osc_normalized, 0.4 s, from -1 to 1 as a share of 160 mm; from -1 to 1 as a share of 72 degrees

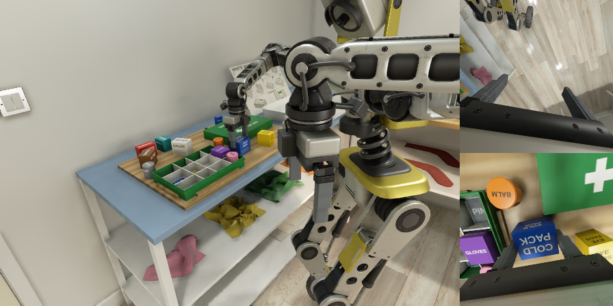R 347 -307 64, 0 0 -100, -69 -72 0, 72. L 305 343 247, 0 0 -100, 0 100 0, 110. Base. Camera 447 716 519, -5 -90 -44, -99 10 -9

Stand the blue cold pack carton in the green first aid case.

[-0.001, -0.001, 0.181, 0.000, 0.000, 0.000, -0.26, 0.000, 0.000, 0.000, 0.000, 0.000, 0.000, -1.00, 0.000, 0.000, 0.000]
